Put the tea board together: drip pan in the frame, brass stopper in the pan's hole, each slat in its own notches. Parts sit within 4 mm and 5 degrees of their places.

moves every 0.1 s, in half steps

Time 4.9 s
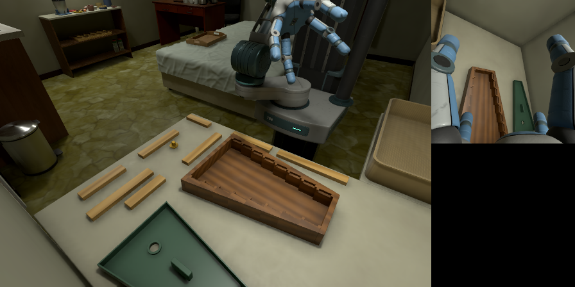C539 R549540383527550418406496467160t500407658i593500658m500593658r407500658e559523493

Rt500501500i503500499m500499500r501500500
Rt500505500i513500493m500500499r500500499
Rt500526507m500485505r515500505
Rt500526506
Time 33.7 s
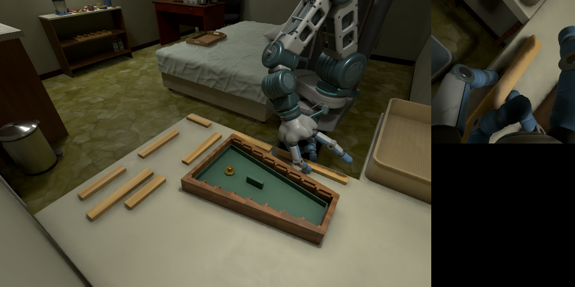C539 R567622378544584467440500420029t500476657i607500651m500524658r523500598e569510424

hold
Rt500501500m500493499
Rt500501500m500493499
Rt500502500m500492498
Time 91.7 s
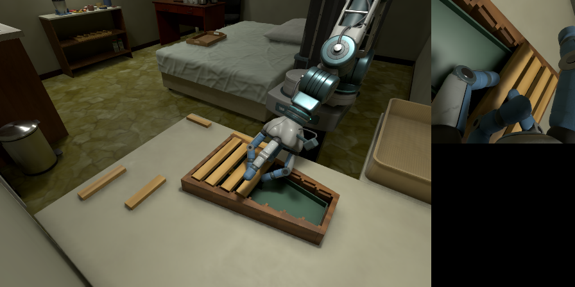C539 R524611358449579466425478562023t500479657i607500651m500522660r523500598e591509419

hold
hold
hold
Rt500496500m500501500
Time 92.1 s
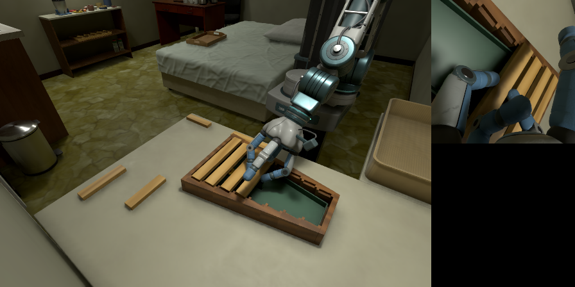C539 R523611358449579466425478562024t500479657i607500651m500522659r523500598e591509419

Rt500494500m500501500
Rt500493500m500499500
Rt500497500
Rt500501500m500500499
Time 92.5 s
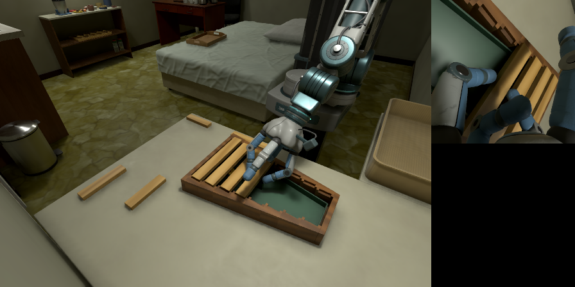C539 R523611358449579466425478562030t500473657i607500651m500522660r523500598e591509419

Rt500503500m500501499
hold
Rm500502499
hold
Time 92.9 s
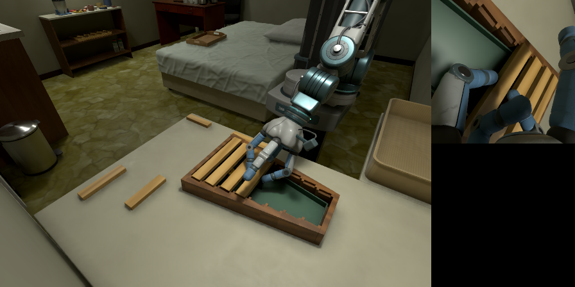C539 R523611358449579466425478562028t500476657i607500651m500523658r523500598e591509419

hold
R500484508
R500470520498498498500
R499466549495498493500
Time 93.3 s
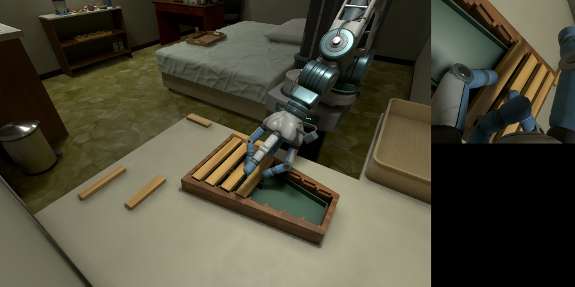C539 R524607361450579465424479562029t500476657i607500651m500524658r523500598e592507422

R497474575496498491500
R496484589494498490500
R497494596494498490500
R496498598494498490500e523496542
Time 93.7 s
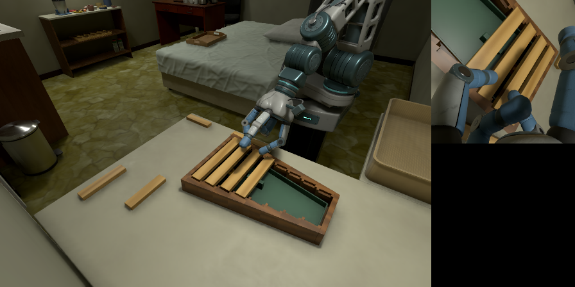C539 R523604380456581461422487561029t500476657i607500651m500524658r523500598e597503434

R498502598494498488500e518502537
R498510598494496488500e500502529
R494524591494498490500
R493542568496498491500
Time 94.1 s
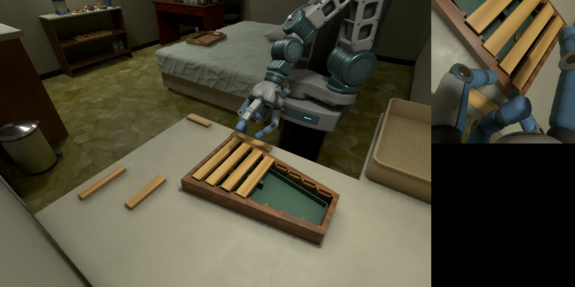C539 R523607400462581456420496560029t500476657i607500651m500524658r523500598e597504440

R495552542495498493500
R496548520497500493500
R496536507499500496500
R498518500
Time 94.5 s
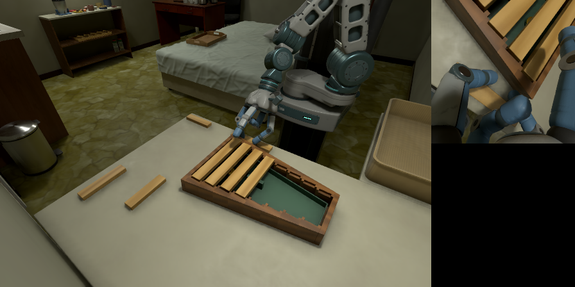C539 R523616403466582454419500559029t500476657i607500651m500524658r523500598e586506441

R498506500
hold
hold
R499512504
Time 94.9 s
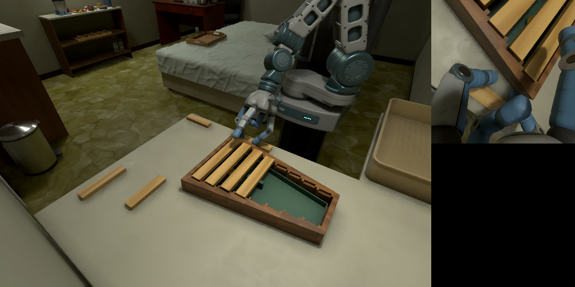C539 R522617403466582454419500559029t500476657i607500651m500524658r523500598e585506441

R501524506
R505524513
R512514519
R518506520t500500501e513504517
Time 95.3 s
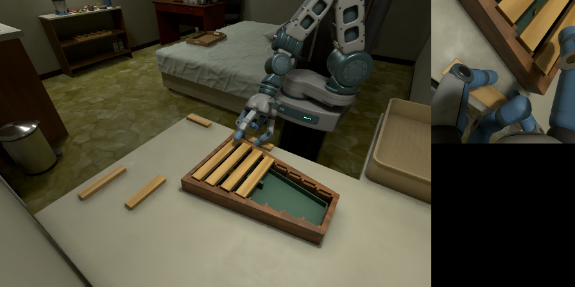C539 R524621407466582454419500559029t500476657i607500651m500524658r523500598e582507442

R514500518500502500500e521502517
R510492512500506500500
R505486505500512500500
R502486500502520500500
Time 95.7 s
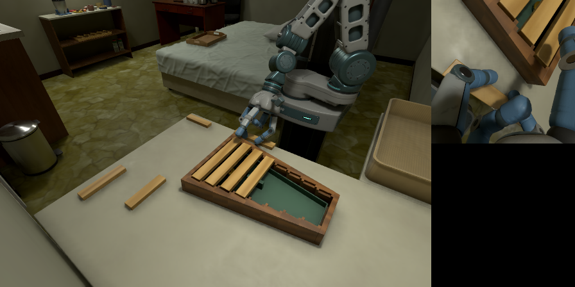C539 R526619409463582456424500564029t500476658i607500651m500524658r523500598e587507444

R502490500502530500500e539492492
R502496498500536498500e538494496
R504494499500536498500
R502494498502536498500e533496491
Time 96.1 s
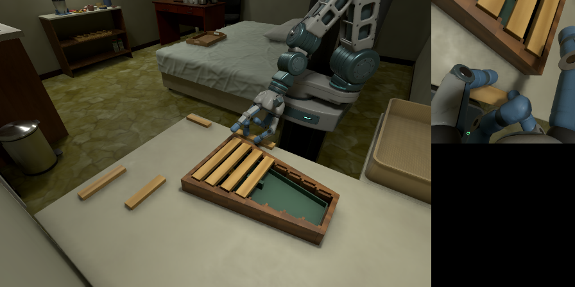C539 R526618409454583468442500582029t500476658i607500651m500524658r523500598e594505442

R502496498502536500500
R504494501500536500500e524500493
R504496501500536500500
R504496499500536500500e514504491
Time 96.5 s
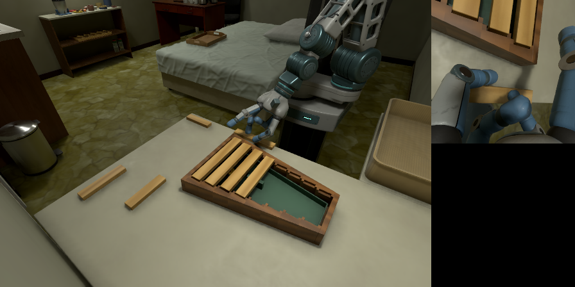C539 R527617410447583481466500594029t500476658i607500651m500524658r523500598e600505440

R504496499500538500500
R504496499500538498500e507510487
R504498499502536498500
R506498501502536500500
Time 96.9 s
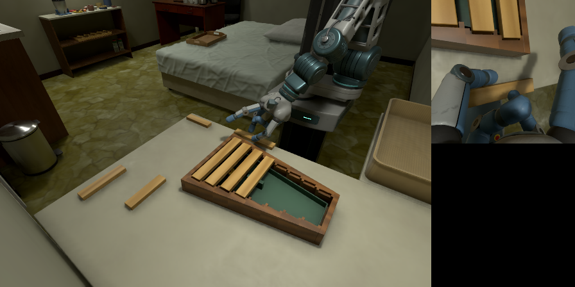C539 R528616410445583496493500600029t500476658i607500651m500524658r523500598e601506437

R504498499500538500500
R504500501500538500500
R504500501500536500500
R504500501500536500500
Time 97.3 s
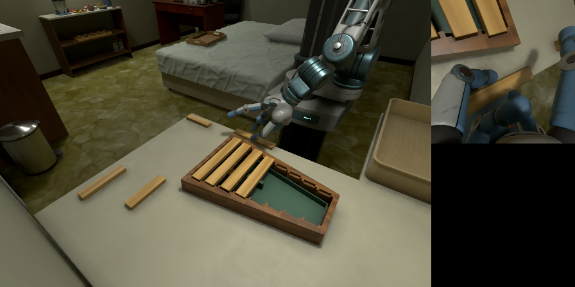C539 R529616410446583511520500598029t500476658i607500651m500524658r523500598e600508431

R504500501500536498500
R504500501500536498500
R502502500500536500500
R502502498500534500500e493514476
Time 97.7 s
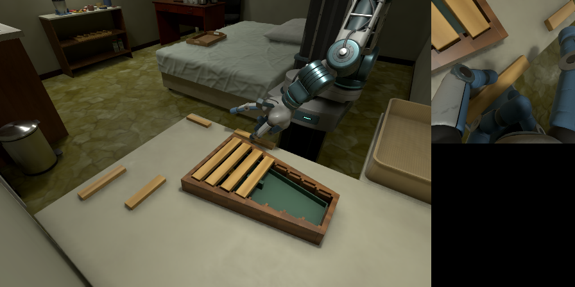C539 R530616411451584525546500589029t500476658i607500651m500524658r523500598e598510425

R504502501500530498500
R504502501500524500500
R500502500500518500500
hold
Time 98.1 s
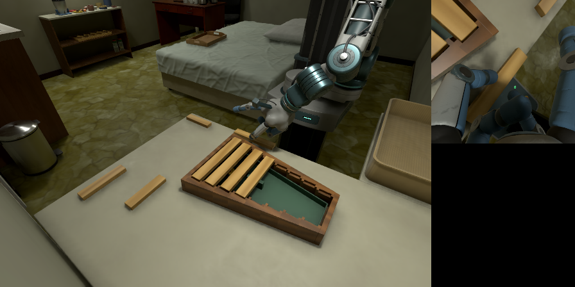C539 R530616411456584533560500580029t500476658i607500651m500524658r523500598e596512421

R500500500500502500500
hold
hold
R496512501
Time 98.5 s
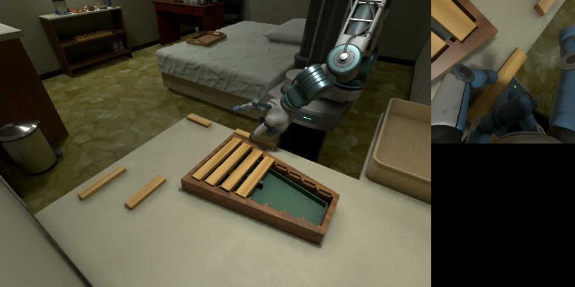C539 R530617411456584533560500580029t500476658i607500651m500524658r523500598e596512421

R493522503
R494524501498500498500
R498520500
R500512500500500500500
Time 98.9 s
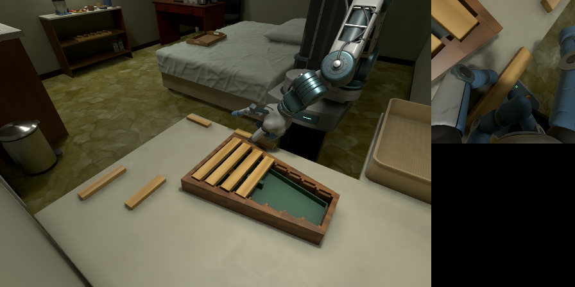C539 R529621411457584533560500580029t500476658i607500651m500524658r523500598e593514419

R500504500
hold
hold
hold
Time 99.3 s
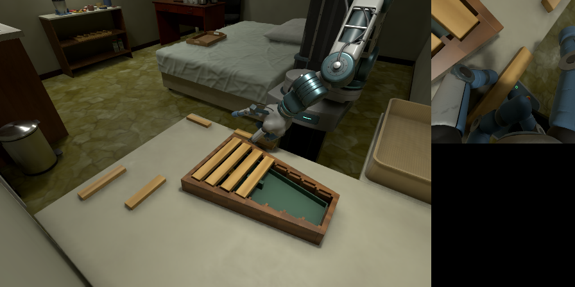C539 R529622411457584533560500580029t500476658i607500651m500524658r523500598e593514418

R498498500
hold
hold
hold
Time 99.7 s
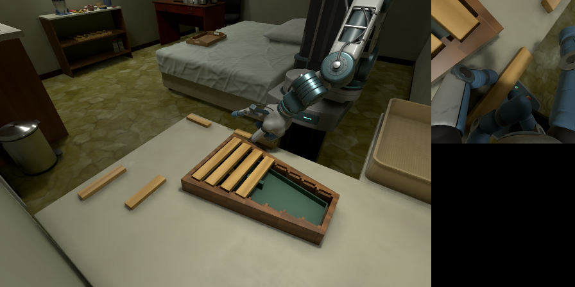C539 R529621411457584533560500580029t500476658i607500651m500524658r523500598e593514418

hold
R500502500
hold
hold
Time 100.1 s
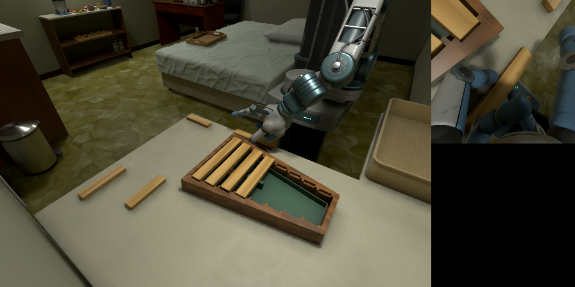C539 R529622411457584533560500580029t500476658i607500651m500524658r523500598e593514418

hold
Rt500502499m500494499
hold
Rt500502500
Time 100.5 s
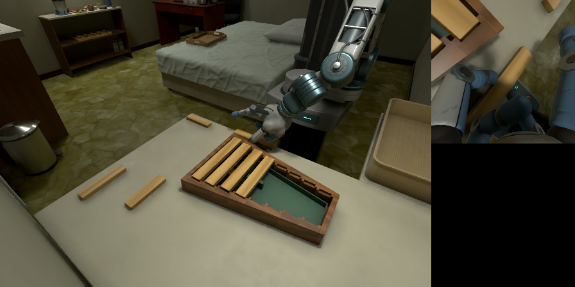C539 R529622411457584533560500580026t500476657i607500651m500521658r523500598e593514418

Rt500502500m500494499
Rt500504500m500493499
Rt500505499m500493499
Rt500506499m500492498
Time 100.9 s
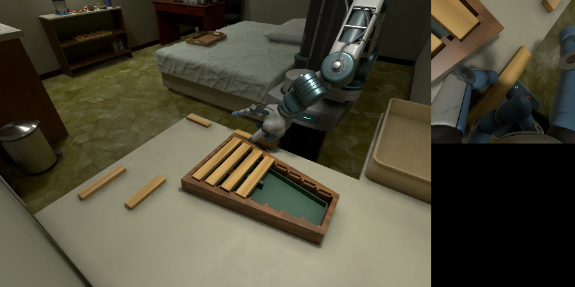C539 R529621411457584533560500580024t500477658i607500651m500520659r523500598e593514418

Rt500507498m500490497
Rt500508497m500489495
hold
hold
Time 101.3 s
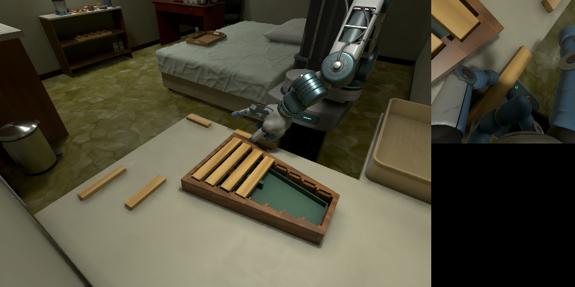C539 R529621411457584533560500580023t500478659i607500651m500520659r523500598e593514418

R500500502
R500498502
R500496500
R498494498
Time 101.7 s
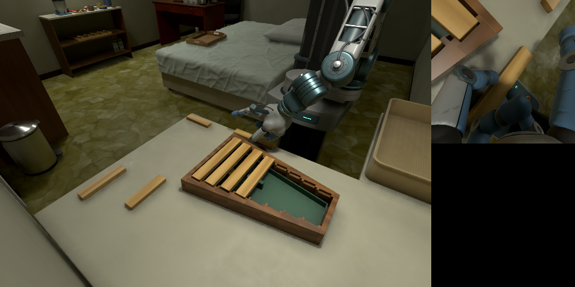C539 R529621411457584533560500580023t500478659i607500651m500520659r523500598e593514419

R498490498
R498488498
hold
hold
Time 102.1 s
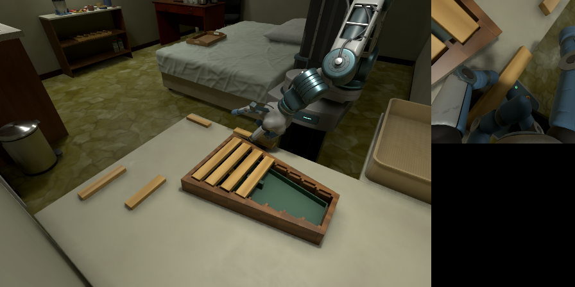C539 R529619411457584533560500580023t500478659i607500651m500520659r523500598e594514419

hold
R500486500500496500500
R500474500500492500500
R500462498502482498500
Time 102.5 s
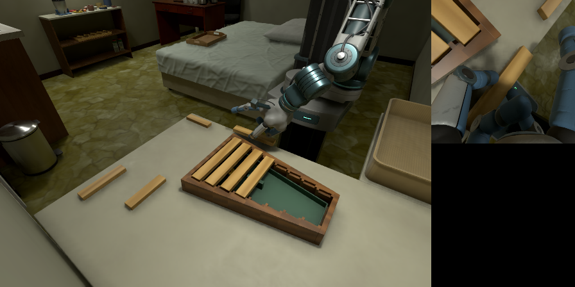C539 R529616411456584531556500583023t500478659i607500651m500520659r523500598e595512421

R500458492502474498500
R502456484502468498500
R501456476504466499500
R504462466505464497500
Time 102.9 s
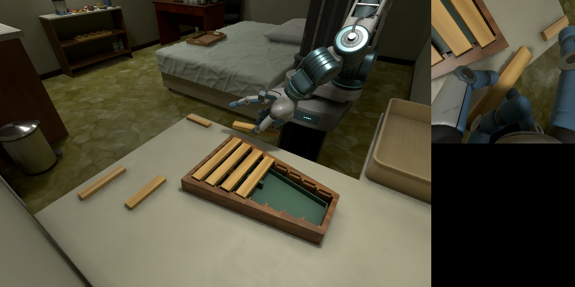C539 R529606406450584522535497594023t500478659i607500651m500520659r523500598e601508428

R503472458504464499500
R502482453504466499500
R503488449504466499500
R501492449502466498500
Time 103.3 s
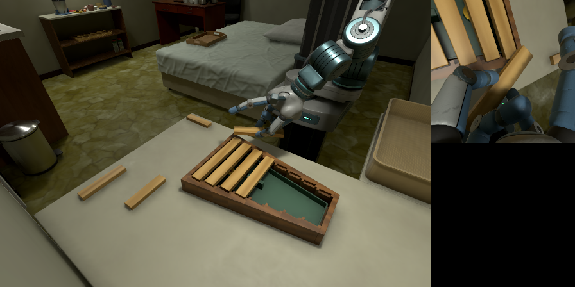C539 R530602396447584511509493599023t500478659i607500651m500520659r523500598e603507429

R503496449502464500500
R503500451504466501500
R503500449504466501500
R501500449502464500500
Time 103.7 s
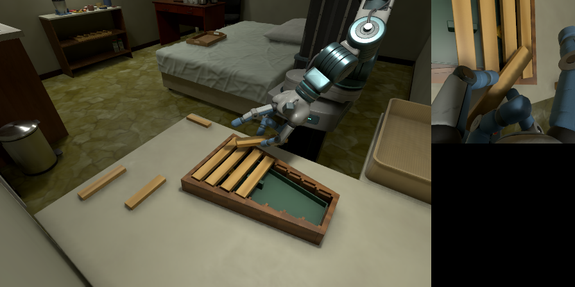C539 R530602384446584499483490598023t500478659i607500651m500520659r523500598e603507428

R501500449502464500500
R501500449504466501500
R503500449504466501500
R503500451502466500500
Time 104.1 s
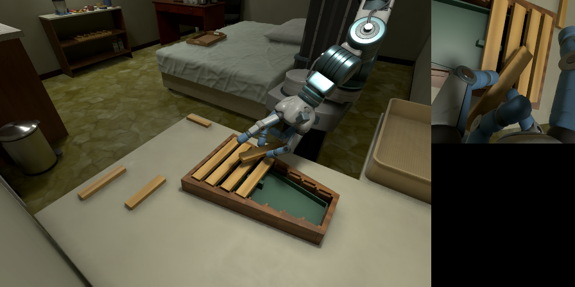C539 R531602373447584487459487590023t500478659i607500651m500520659r523500598e602507427

R501498451502464500500
R501500449503464503500
R501502449502466502500e492512490
R503506451502466500500e488510489
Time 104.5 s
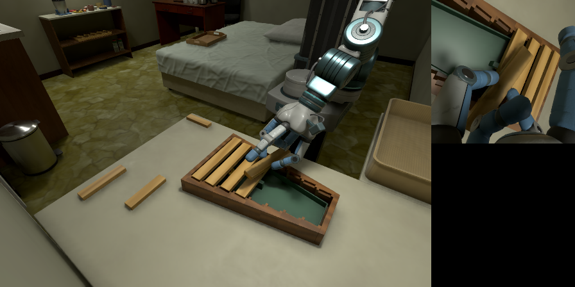C539 R531603362451584476437485576023t500478659i607500651m500520659r523500598e600508424

R502506455502466502500e486506489
R499512461502470502500
R503516470502476502500
R502518480500484500500
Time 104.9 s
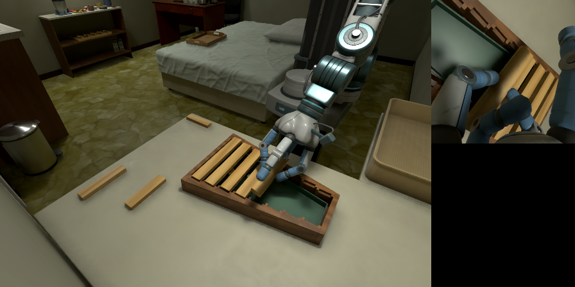C539 R532606354455583468423482561023t500478659i607500651m500520659r523500598e597510422

R500518490500490500500
R498510498
hold
hold
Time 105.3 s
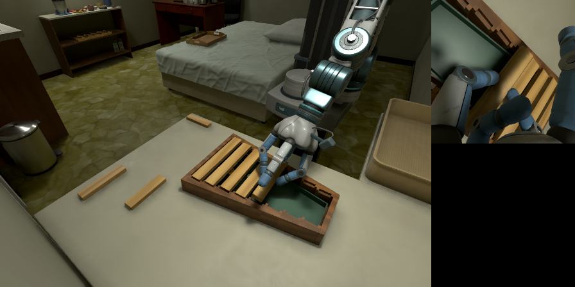C539 R531608353456583466421482559023t500478659i607500651m500520659r523500598e596510420

R500502500500500498500
R500504500502500498500
R500506500
R500508500
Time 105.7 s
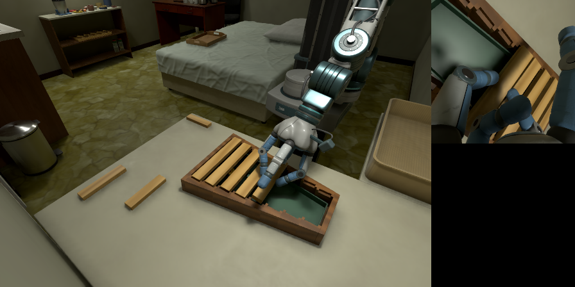C539 R531609353457584467421482559023t500478659i607500651m500520659r523500598e595511420

R498506498
R497504495
R497502497498500502500
R500504500495500503500
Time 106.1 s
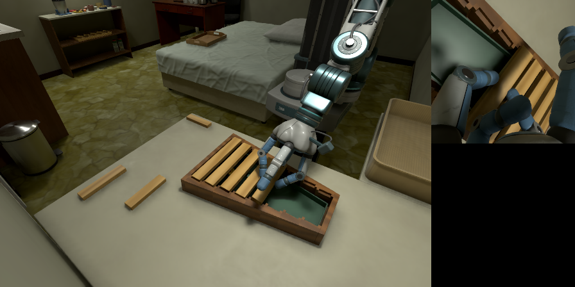C539 R531610352456583466421482559023t500478659i607500651m500520659r523500598e595511419

R504504501
R504504499
R502504500
hold
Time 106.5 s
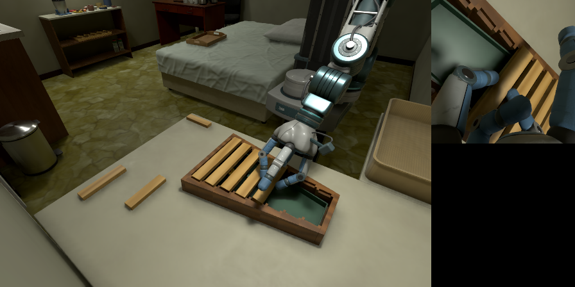C539 R532610352455583466421482559023t500478659i607500651m500520659r523500598e595511419

R500502502
hold
hold
hold
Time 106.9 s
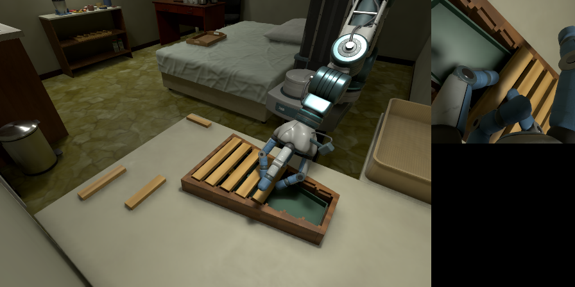C539 R532611352455583466421482559023t500478659i607500651m500520659r523500598e595511419

Rt500492500m500504500
Rt500489499m500506500
Rm500507500
Rt500496500
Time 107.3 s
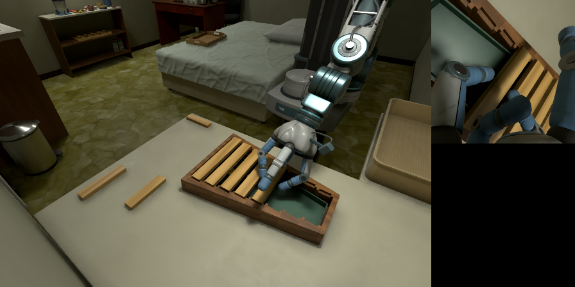C539 R532611352455583466421482559037t500468658i607500651m500524659r523500598e595511419

Rt500503501m500503501
Rt500505501m500500502
Rt500505500m500495500
Rt500503500m500494500
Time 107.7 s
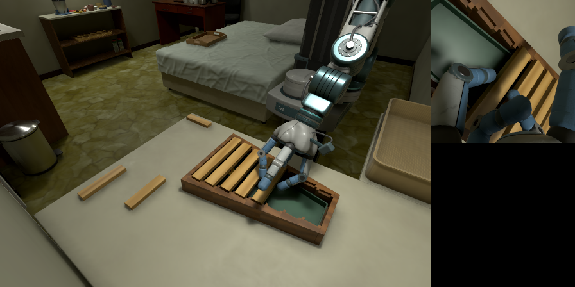C539 R532611352455583466421482559031t500472658i607500651m500522659r523500598e595511419

Rm500494500
Rt500502500m500501500
Rm500504499
Rm500506499
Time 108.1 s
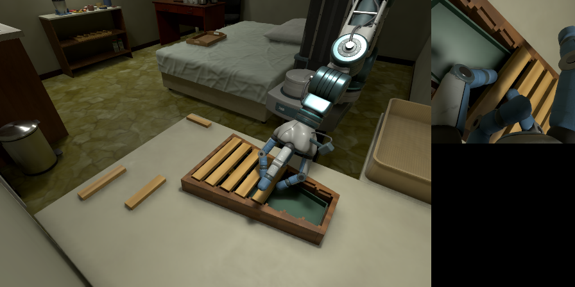C539 R532611352455583466421482559028t500474658i607500651m500521659r523500598e595511419

R500496500m500506499
R494480501t500501499m500502499
R481462502498500500500
R447458507497500497500
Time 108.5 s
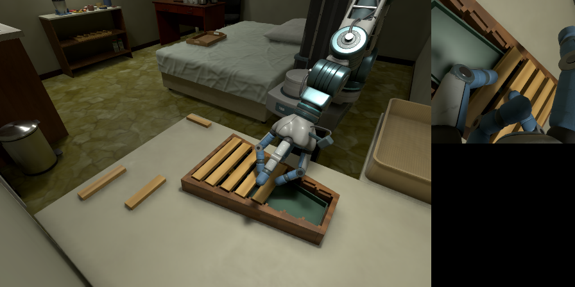C539 R529605352456582465421483559030t500476658i607500651m500525658r523500598e595510421

R413466511497500497500
R395484511497500497500
R391498512497500497500
R388506514495500497500
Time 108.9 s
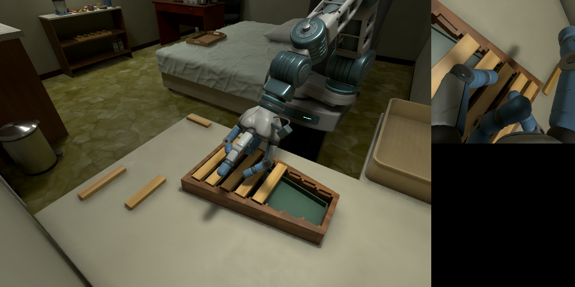C539 R507603355458583463421486560030t500476657i607500651m500525658r523500598e583511419

R388508516
R390508514494500499500
R391506512494498499500e419528494
R388506514495498497500e416530498
